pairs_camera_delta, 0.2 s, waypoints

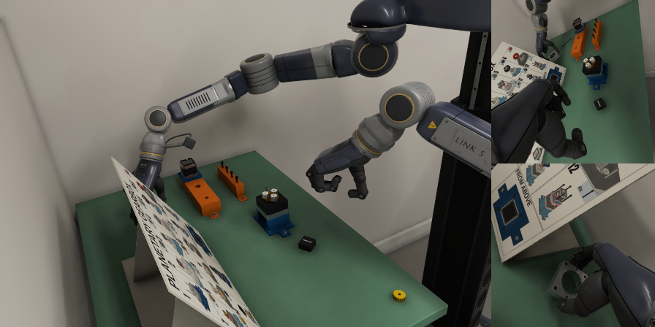R -232 129 985, 9 88 47, -39 47 -79, 55, tips 15 10 125, 23 81 125, 6 80 125, -10 41 57, -22 41 51. L 179 64 772, 9 88 47, 87 16 -47, 27, tips 16 -18 107, 16 -76 108, 6 -44 74, -10 -40 66, -22 -39 60. Base. Camera 607, -9 -88 -47

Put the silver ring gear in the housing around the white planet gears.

R: position x=+28 y=-36 z=-4 rotation rx=-0.6 ry=-6.1 rz=-3.4 grip=-15 thumb thumb_x=+1 thumb_y=+19 thumb_z=-2 index index_x=-1 index_y=-9 index_z=-1 middle middle_x=+0 middle_y=-10 middle_z=-2 ring ring_x=-1 ring_y=+1 ring_z=-1 little little_x=+0 little_y=+0 little_z=+0 | L: position x=+0 y=+0 z=+0 grip=+1 thumb thumb_x=+0 thumb_y=+0 thumb_z=+0 middle middle_x=+0 middle_y=+0 middle_z=+0 ring ring_x=+0 ring_y=+0 ring_z=+0 little little_x=+0 little_y=+0 little_z=+0 | base forward=+0 left=+0 turn_left=+0.0
